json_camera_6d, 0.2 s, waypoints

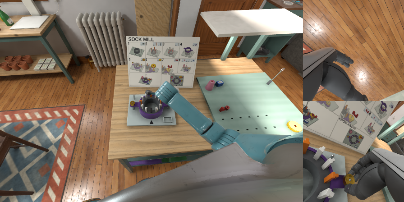R 103 6 705, 1 59 81, 54 -68 49, 17, tips 12 29 123, 20 63 125, 4 59 124. L -248 861 347, 15 92 -36, 18 -39 -90, 96, tips 15 12 123, 21 -106 124, 4 -106 125. Base. Head -21 54. Camera 1427, 0 -59 -81
{"right": {"position": [0.103, 0.006, 0.705], "rotation": [-0.842, -0.431, 0.326, 0.540, -0.682, 0.494], "gripper": 0.017, "thumb": [0.012, 0.029, 0.123], "index": [0.020, 0.063, 0.125], "middle": [0.004, 0.059, 0.124]}, "left": {"position": [-0.248, 0.861, 0.347], "rotation": [0.973, -0.067, 0.223, 0.180, -0.388, -0.904], "gripper": 0.096, "thumb": [0.015, 0.012, 0.123], "index": [0.021, -0.106, 0.124], "middle": [0.004, -0.106, 0.125]}, "base": [0.000, 0.000, 0.000], "head": [-0.364, 0.942]}

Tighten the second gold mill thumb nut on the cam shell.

{"right": {"position": [0.102, 0.006, 0.705], "rotation": [-0.834, -0.442, 0.330, 0.552, -0.673, 0.492], "gripper": 0.001, "thumb": [0.027, 0.057, 0.111], "index": [0.020, 0.043, 0.117], "middle": [0.005, 0.051, 0.121]}, "left": {"position": [-0.248, 0.860, 0.346], "rotation": [0.972, -0.064, 0.226, 0.184, -0.395, -0.900], "gripper": 0.096, "thumb": [0.015, 0.012, 0.123], "index": [0.021, -0.106, 0.124], "middle": [0.004, -0.106, 0.125]}, "base": [0.000, 0.000, 0.000], "head": [-0.364, 0.942]}
